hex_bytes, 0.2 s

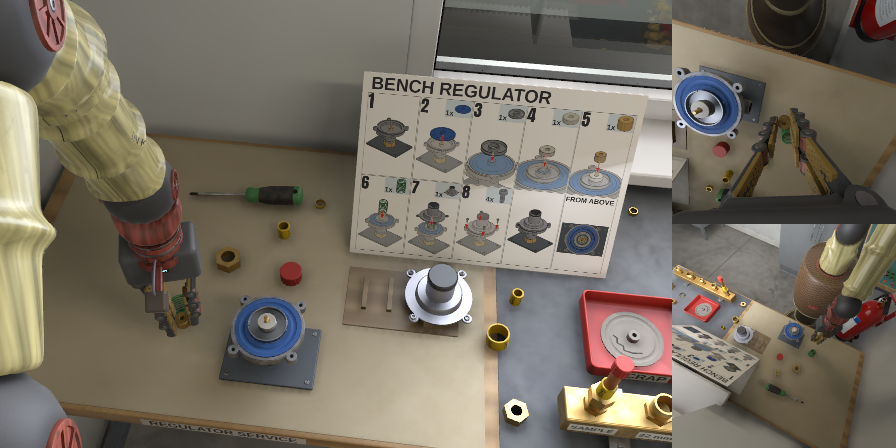R -213 848 498, -1 100 1, -98 0 -18, 18. Camera 950, 0 79 61, 100 -1 0

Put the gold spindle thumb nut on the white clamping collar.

84672079C803814371EC4
